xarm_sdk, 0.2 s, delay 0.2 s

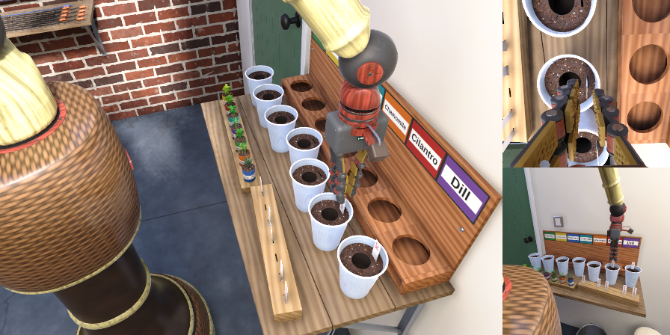R 545 -394 172, 0 0 -100, 96 -27 0, 16. Base. Camera 168 -741 722, 32 64 -70, 86 -50 -6
arm.set_servo_cartesian([544.8, -393.8, 172.2, 180.0, 0.2, 74.2])
arm.set_gripper_position(103)
base.move(0.0, 0.0, 0.0)

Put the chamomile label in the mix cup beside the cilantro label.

arm.set_servo_cartesian([504.1, -378.4, 179.0, 179.8, 0.2, 72.7])
base.move(-0.1, -0.1, 0.0)
